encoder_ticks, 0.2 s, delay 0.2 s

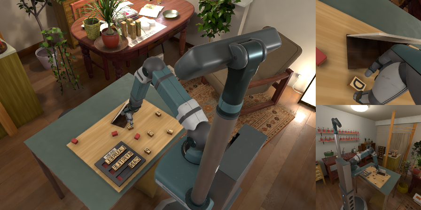R joints 11 61 99 0 12, 580 -84 64, -25 17 -95, 89 -34 -29, 21, tips 15 22 125, 15 72 126, 6 43 74. Torso joints 800. Base. Camera -179 559 1247, 45 -53 -72, -75 -66 3
2179,2743,3169,2048,2180,21,15,22,125,15,72,126,6,43,74,800,0,0,2048

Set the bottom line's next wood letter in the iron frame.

2179,2797,3134,2029,2180,11,15,29,125,15,63,126,6,43,74,800,0,0,2048
